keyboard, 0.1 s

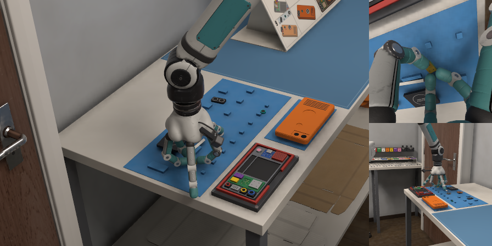R -35 858 1093, 2 100 5, -96 0 30, 17, tips 0 -17 132, 109 -35 133, 10 13 132, -10 13 132, -110 -36 132. Base. Camera 874, -4 57 82, 100 6 0

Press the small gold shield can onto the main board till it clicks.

> d13 r6 s9 q9 x2
